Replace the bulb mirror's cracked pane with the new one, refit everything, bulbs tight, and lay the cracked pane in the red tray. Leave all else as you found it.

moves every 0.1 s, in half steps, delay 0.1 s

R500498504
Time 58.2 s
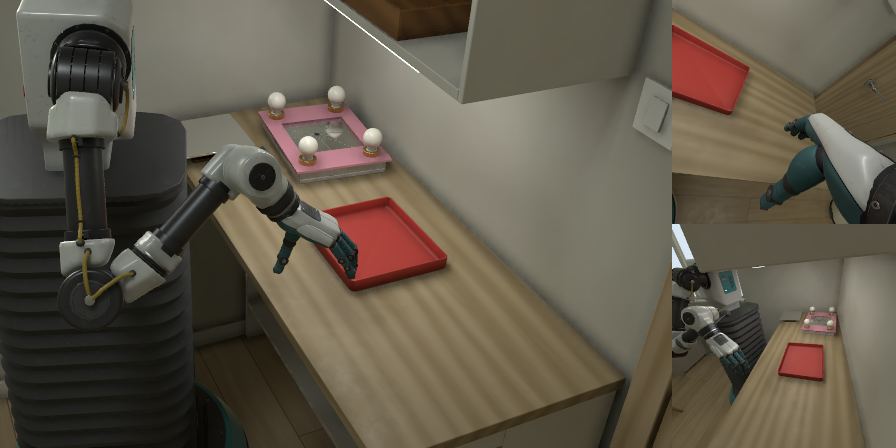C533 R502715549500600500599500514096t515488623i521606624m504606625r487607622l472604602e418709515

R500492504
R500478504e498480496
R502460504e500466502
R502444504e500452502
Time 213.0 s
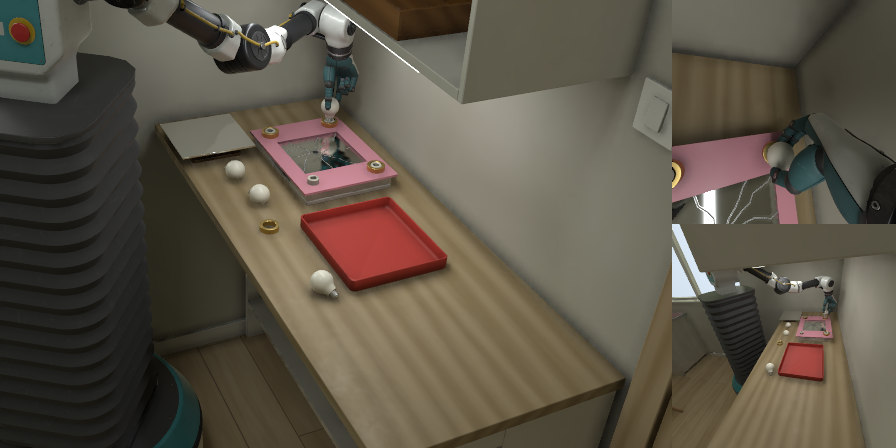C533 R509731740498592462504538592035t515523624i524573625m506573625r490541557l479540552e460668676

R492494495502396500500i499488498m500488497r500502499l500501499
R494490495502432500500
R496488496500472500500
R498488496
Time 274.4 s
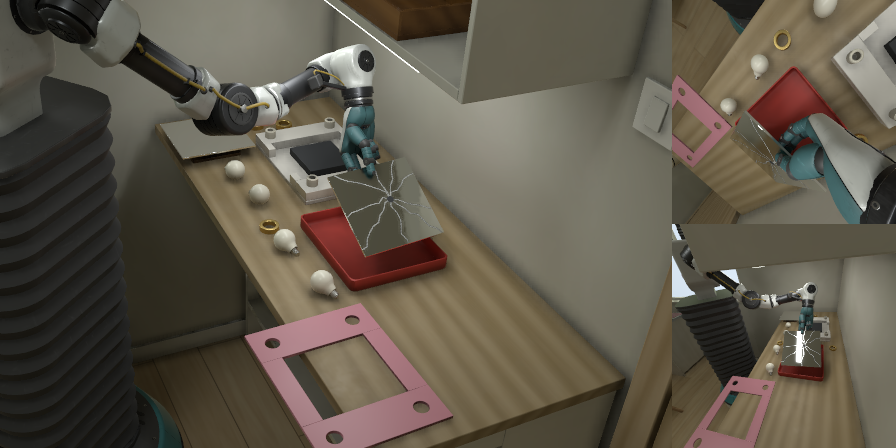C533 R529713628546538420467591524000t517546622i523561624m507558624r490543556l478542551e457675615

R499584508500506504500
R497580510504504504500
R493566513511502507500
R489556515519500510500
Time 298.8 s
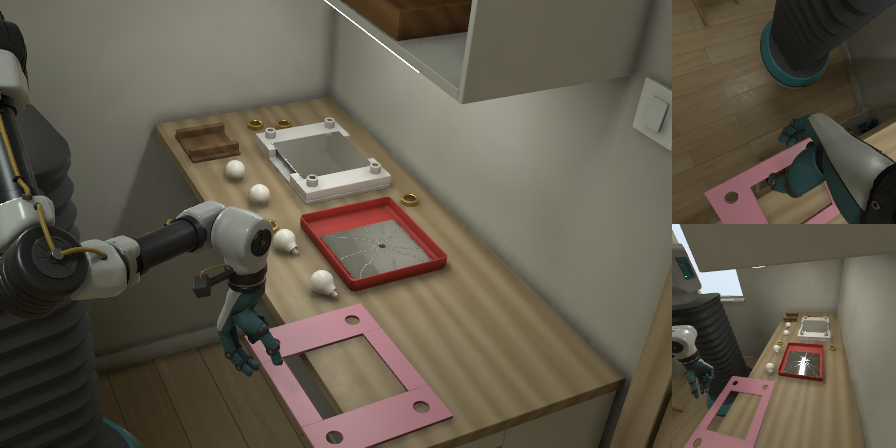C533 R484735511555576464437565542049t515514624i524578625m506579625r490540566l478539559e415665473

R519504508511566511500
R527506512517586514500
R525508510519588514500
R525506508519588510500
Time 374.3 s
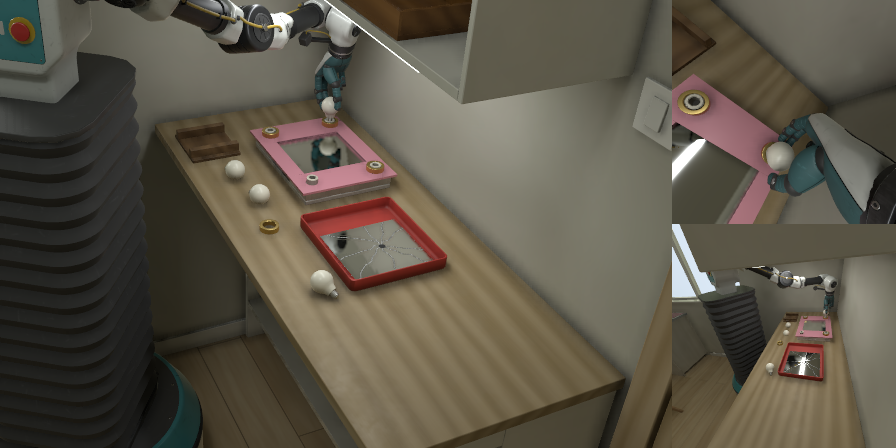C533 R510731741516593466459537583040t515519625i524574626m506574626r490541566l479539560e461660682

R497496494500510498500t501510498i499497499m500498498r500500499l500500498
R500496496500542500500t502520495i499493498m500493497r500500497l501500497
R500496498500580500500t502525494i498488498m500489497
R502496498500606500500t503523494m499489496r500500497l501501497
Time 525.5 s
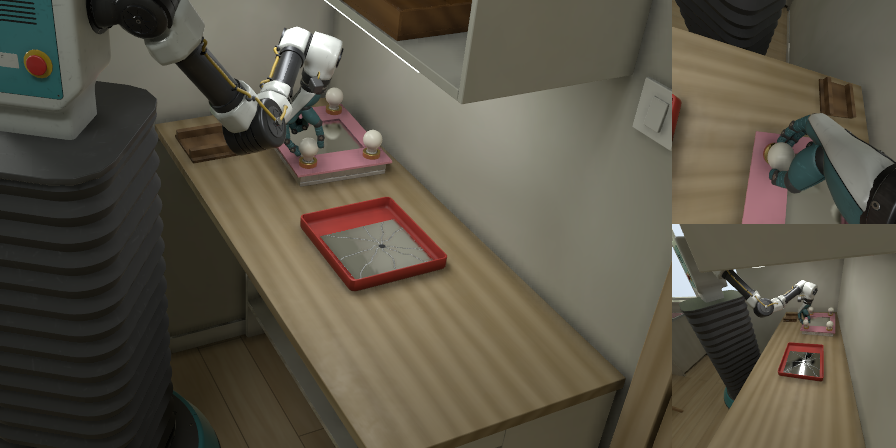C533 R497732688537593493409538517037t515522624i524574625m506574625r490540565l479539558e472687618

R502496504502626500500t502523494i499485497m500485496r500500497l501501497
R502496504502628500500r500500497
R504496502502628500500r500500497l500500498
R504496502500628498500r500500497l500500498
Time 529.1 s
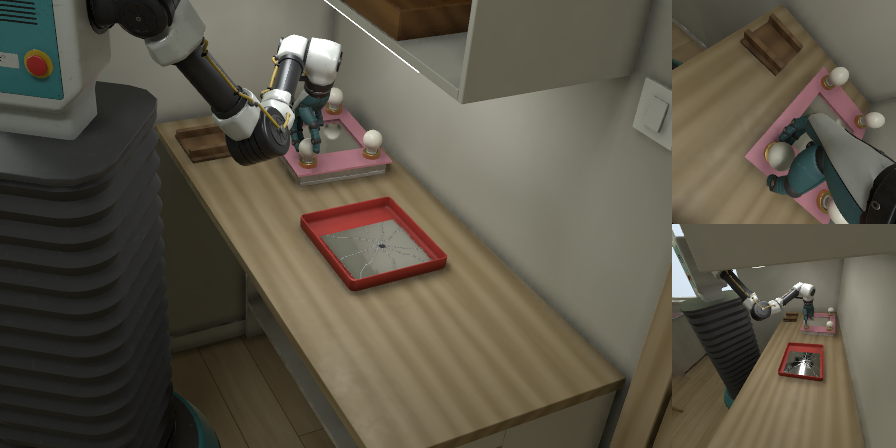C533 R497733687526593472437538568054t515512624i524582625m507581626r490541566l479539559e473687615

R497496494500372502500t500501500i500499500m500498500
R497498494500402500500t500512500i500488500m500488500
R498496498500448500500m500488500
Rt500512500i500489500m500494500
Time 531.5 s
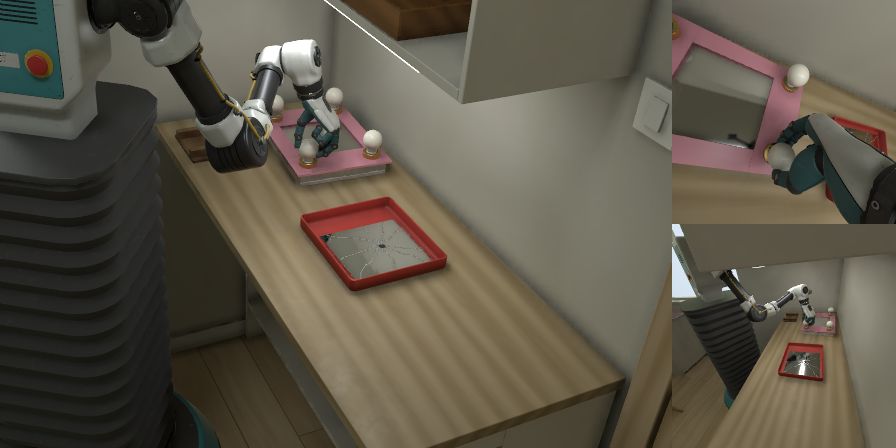C533 R497733688463593503593537495035t512522624i525571626m507573626r490542556l478542551e462693613

R497496494498526500500t509520495m499486495
Rt511520495
Rt512520495
Rt512521495
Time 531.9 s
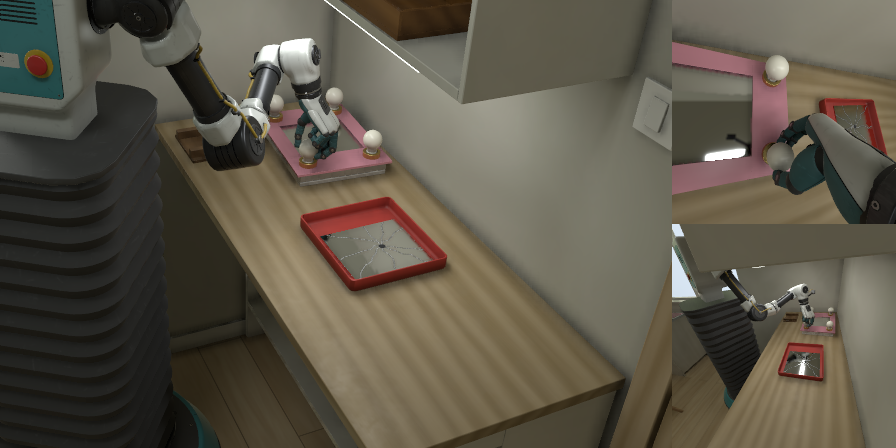C533 R497733688463593508590537480035t511522624i524572626m507572626r490543556l478542551e462693614

R496494500500502500500t508515497i498491498m499491497
Rt502504499i499497499m500497499
Rt500499500i500501500m500501500
R496496500t500496500i500503500m500503500
Rt500495500i500505500m500505500
Rt502488500i499511499m500511499r500500503l500500503
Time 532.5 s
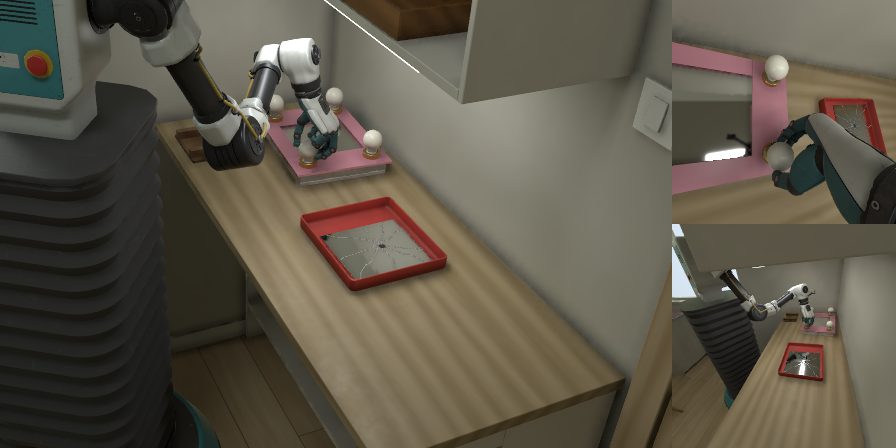C533 R497733688464593509590537479042t511519624i524576626m507576626r490543556l478542551e462693614

Rt503491500r500499504l500499503
Rt503494500i499505499m499505499r500498507l501498506
Rt502499500m499500500l500499503
Rt502500500i500499500r500500503l500500503
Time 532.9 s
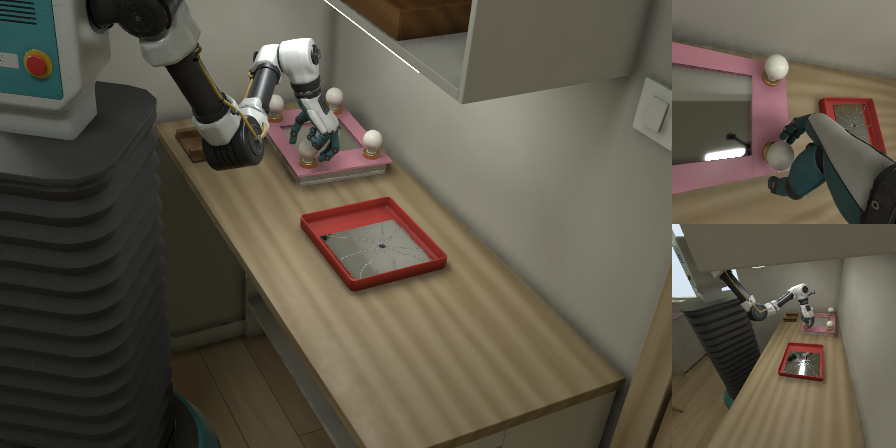C533 R497733688464593508590537479058t514510624i523584625m506584625r490541563l478540556e462693615

R500490500r500500502l500500502
R504462498r500500502
R508434497500498500500t500498501i500501501m500501500
R509422495500490498500l501500501
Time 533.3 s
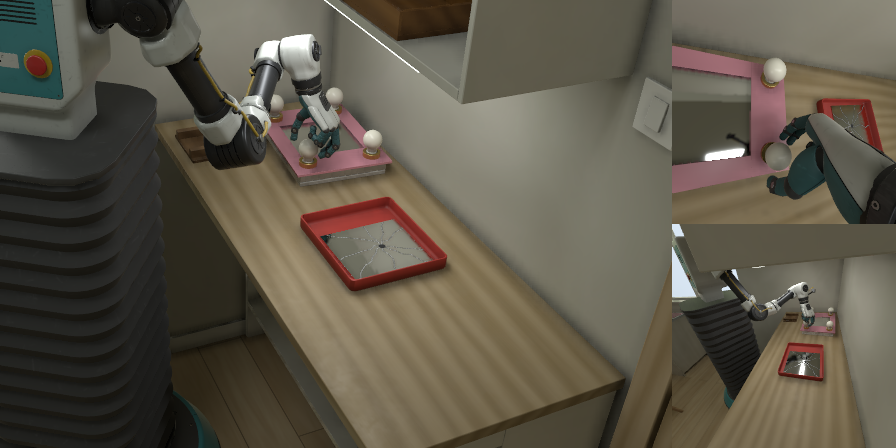C533 R498727687464593508590537479058t515510624i524584625m506583625r490541565l478540558e464692615

R501428494499480494500t500494500i500506500m500506500r500499501
R491436493499462488500t500495500i500506500m500506500l501499501
R481442490499448484500t500493500i500508500m500508500
R477448488500438482500t500492500i500507500m500508500
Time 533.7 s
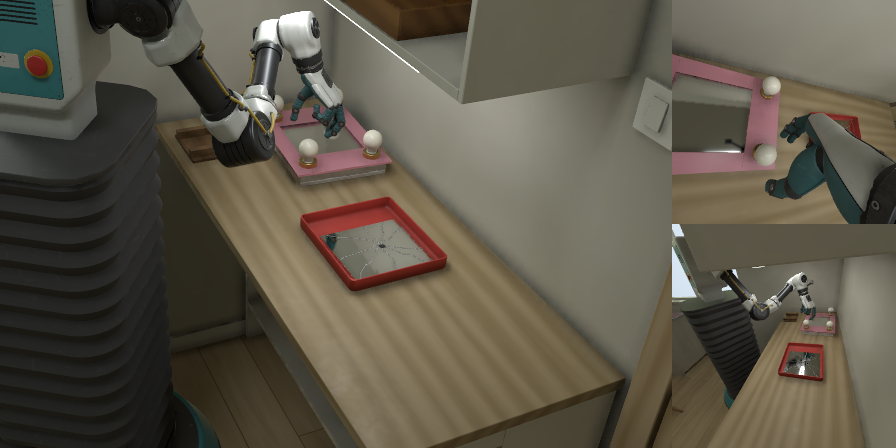C533 R498715686469595501595531499071t515504625i524590626m506590625r490540566l479539559e466691614

R475450488502438482500i500506500
R475452488504438482500t500491500i500508500m500509500
R477454488505444484500m500506500
R485470491503464490500
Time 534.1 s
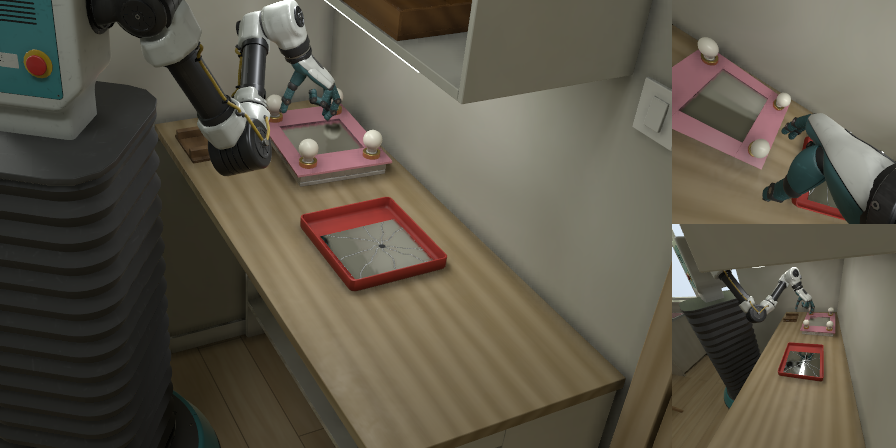C533 R494706683482598493590519538092t515493625i524600626m506600626r490540566l479539559e466693608

hold
hold
R498498502500500500500
hold
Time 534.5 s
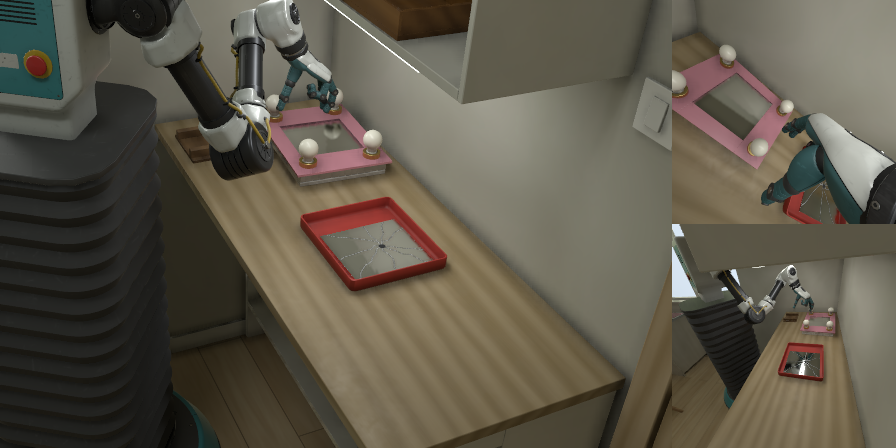C533 R493705682484598492588517544093t515492624i524601626m506601625r490540566l479539559e466693607

hold
hold
hold
hold
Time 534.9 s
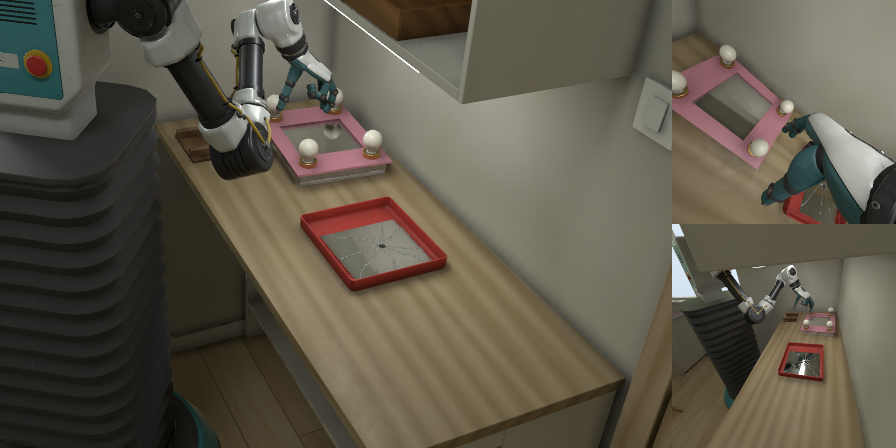C533 R493705683485598492588517544093t515492624i524601626m506601625r490540566l479539559e466693607

hold
hold
hold
hold
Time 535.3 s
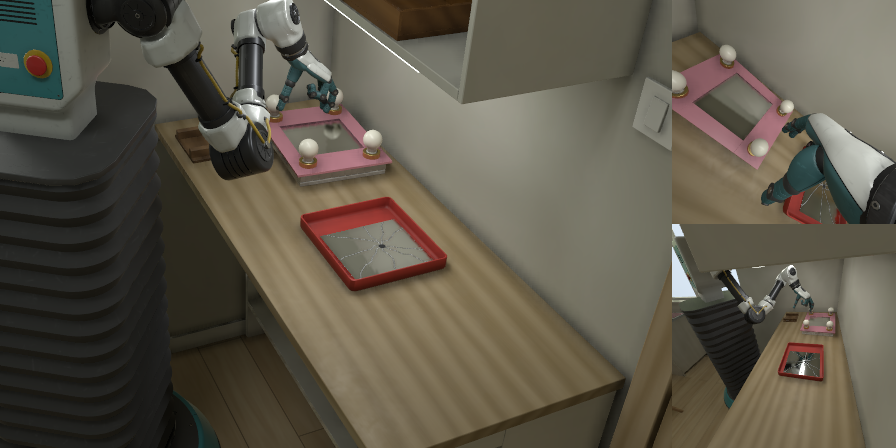C533 R493705683484598492588517544093t515492624i524601626m506601625r490540566l479539559e466693607

done
